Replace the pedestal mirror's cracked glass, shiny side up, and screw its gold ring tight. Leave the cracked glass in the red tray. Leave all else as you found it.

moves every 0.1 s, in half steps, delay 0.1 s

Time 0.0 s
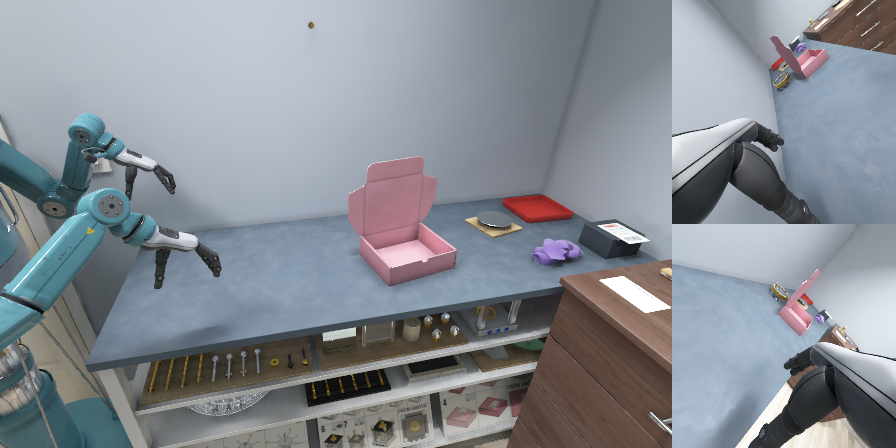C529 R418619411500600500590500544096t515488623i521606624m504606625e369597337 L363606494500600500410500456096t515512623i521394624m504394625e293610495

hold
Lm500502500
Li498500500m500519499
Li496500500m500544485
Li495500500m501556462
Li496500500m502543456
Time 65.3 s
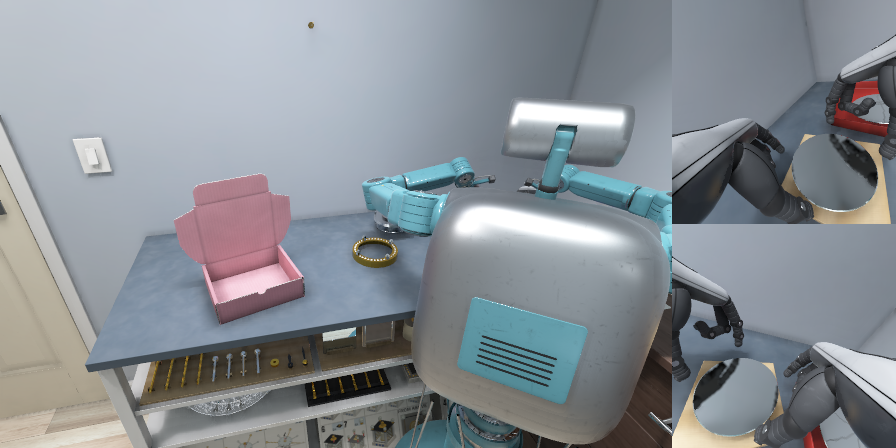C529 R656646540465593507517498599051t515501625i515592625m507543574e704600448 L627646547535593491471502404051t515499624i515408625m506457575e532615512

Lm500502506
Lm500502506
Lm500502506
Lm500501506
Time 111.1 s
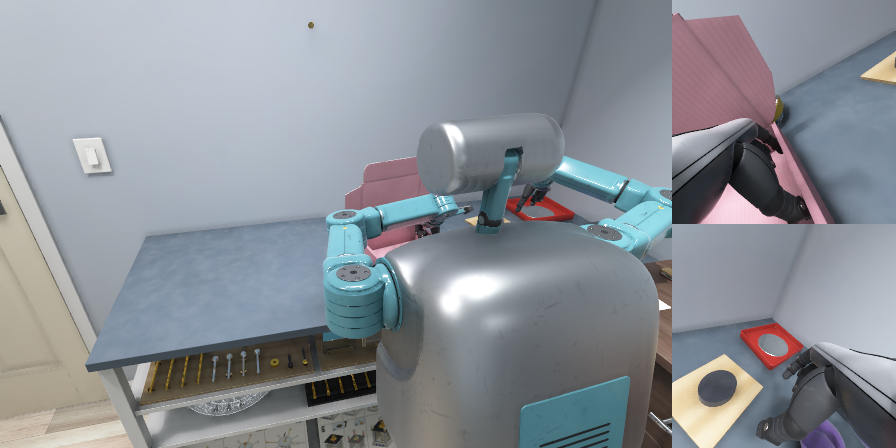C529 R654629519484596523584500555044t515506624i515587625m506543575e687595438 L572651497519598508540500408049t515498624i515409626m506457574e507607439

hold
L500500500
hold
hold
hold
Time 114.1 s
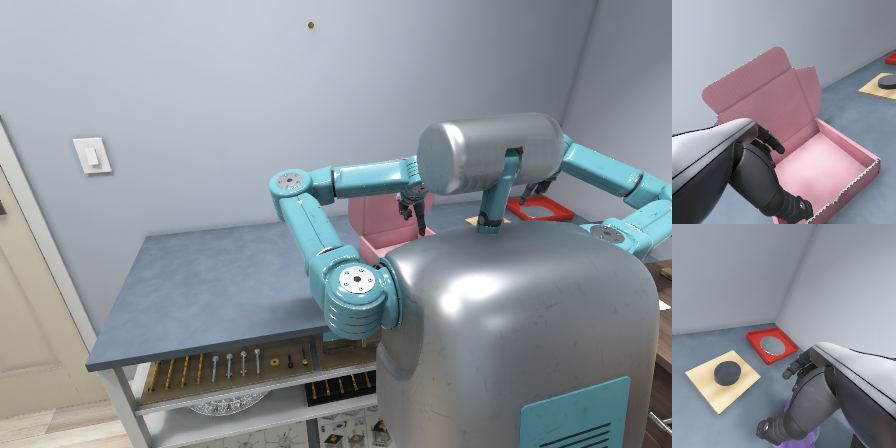C529 R647615504483596522579500561044t515506624i515587625m506543575e689592434 L552618468523597508532500405049t515498624i515409626m506457574e477581431

done
